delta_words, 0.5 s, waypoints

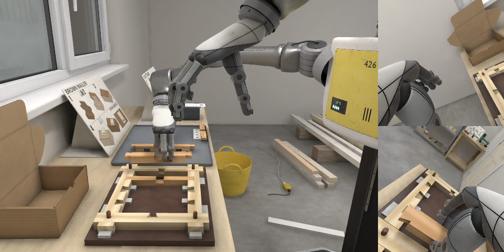R -62 345 791, -1 100 0, 2 0 -100, 26, tips 15 30 134, 26 72 135, 7 72 135, -11 46 60. L 41 118 462, 0 100 0, 98 0 22, 104, tips 9 10 133, 25 -112 135, 6 -113 135, -11 -113 131. Base. Camera 448, 0 31 95, 100 -1 0

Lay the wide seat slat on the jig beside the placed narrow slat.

R right 7 down 12 near 96 cw 1 close 14t502525491i498487496m499487495r500499500 L near 1 tipaway 0 B501501500
